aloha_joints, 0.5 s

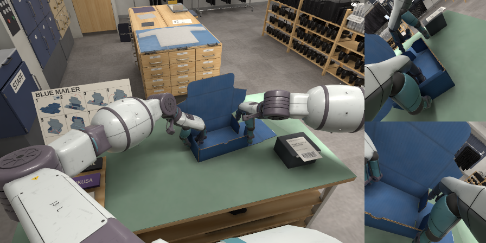R joints 88 47 -82 112 30 -72 74, 738 -133 900, 10 0 -100, 99 -2 10, 75, tips 21 -6 153, 21 125 154, 9 55 92. L joints 94 41 -88 88 100 -49 -47, 747 86 859, 7 1 -100, -13 99 0, 17, tips 21 -40 151, 30 -78 153, 6 -78 153. Torso joints 482. Base. Camera 89 253 1535, 76 -14 -64, -21 -98 -3
[1.644, 0.719, -1.530, 1.537, 1.744, -0.851, -0.814, 0.15, 0.021, -0.040, 0.151, 0.030, -0.078, 0.153, 0.006, -0.078, 0.153, 1.533, 0.813, -1.427, 1.953, 0.524, -1.251, 1.284, 0.63, 0.021, -0.006, 0.153, 0.021, 0.125, 0.154, 0.009, 0.055, 0.092, 0.482, 0.000, 0.000, 0.000]

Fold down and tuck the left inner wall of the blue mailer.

[1.576, 0.736, -1.467, 1.500, 1.839, -0.820, -0.948, 0.00, 0.023, -0.060, 0.145, 0.030, -0.062, 0.148, 0.007, -0.072, 0.150, 1.535, 0.808, -1.428, 1.940, 0.542, -1.249, 1.273, 0.63, 0.021, -0.006, 0.153, 0.022, 0.125, 0.154, 0.009, 0.055, 0.093, 0.482, 0.000, 0.000, 0.000]
